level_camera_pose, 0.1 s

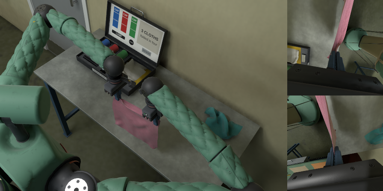R 91 1005 629, 14 98 -12, 64 0 77, 2. L -87 1028 779, 4 100 -4, -64 0 -77, 2. Base. Camera 1317, 3 79 61, 100 -3 0
R523751407514598488564500577002 L478757445504600496436500423002 B500500500

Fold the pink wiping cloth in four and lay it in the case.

R523752408514598488564500577004 L478758445504600497436500423003
